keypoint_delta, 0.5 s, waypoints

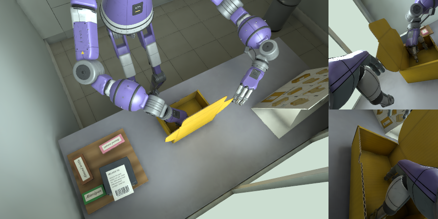R 86 920 358, 1 100 0, 100 -1 -5, 62, tips 15 -7 123, 15 96 126, 6 44 74, -10 40 66. L 345 797 436, -21 92 -32, 49 38 78, 62, tips 15 -8 124, 21 -85 125, 4 -85 125, -13 -86 122. Base. Camera 935, 2 91 42, 100 -3 0

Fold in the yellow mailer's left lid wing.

R499512500511498501484501502t500507502i501505499m500500500r500500500 L460508504495499486505484477t500500500i500500500m500500500r500501500 B500500500
